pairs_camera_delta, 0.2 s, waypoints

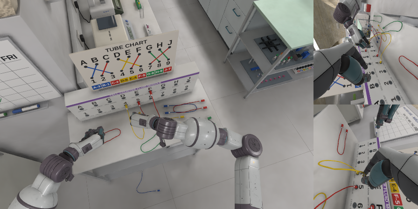R -95 62 1025, -10 -24 96, -99 -8 -12, 0, tips 21 44 153, 24 73 155, 9 55 79. L -305 129 907, -20 -43 88, -96 28 -7, 8, tips 21 -38 153, 23 -78 155, 9 -54 93. Base. Camera 2002, 0 -44 -90

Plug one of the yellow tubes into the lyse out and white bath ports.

R: position x=+1 y=-17 z=+4 rotation rx=+11.2 ry=-2.9 rz=-8.9 thumb thumb_x=+1 thumb_y=+11 thumb_z=-3 index index_x=+1 index_y=-11 index_z=-3 middle middle_x=+0 middle_y=+0 middle_z=+0 | L: position x=-18 y=+12 z=+5 rotation rx=+3.4 ry=-1.0 rz=+0.1 grip=-1 thumb thumb_x=+0 thumb_y=+0 thumb_z=+0 index index_x=+0 index_y=+0 index_z=+0 middle middle_x=+0 middle_y=+0 middle_z=-1 | base forward=+0 left=+0 turn_left=+0.0
